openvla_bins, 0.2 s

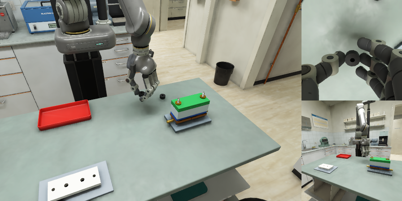R -40 -37 807, -2 80 60, 88 30 -37, 23, tips 0 -23 176, 30 18 178, 0 23 179, -30 20 177. Base. Camera 545, 2 -80 -60

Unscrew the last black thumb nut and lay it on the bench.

120 142 146 127 170 159 13 128 128 128 128 128 128 128 128 128 128 128 128 128 128 128
